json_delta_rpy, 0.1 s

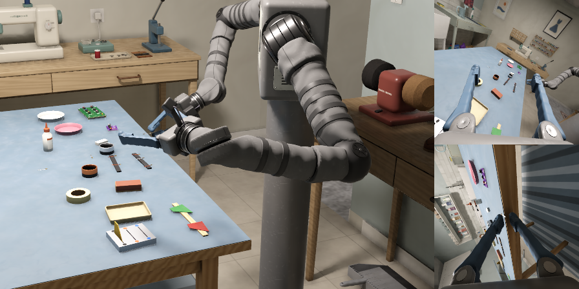R 444 -191 5, 76 44 -47, -41 -24 -88, 14. L 380 438 253, 67 -74 -7, -69 -65 32, 124. Camera 171 1908 765, 3 -93 -36, -100 -3 2

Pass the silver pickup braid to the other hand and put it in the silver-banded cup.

{"right": {"position": {"x": 5.2, "y": 1.2, "z": -1.3}, "rotation": {"roll": 0.0, "pitch": 0.0, "yaw": -1.5}}}
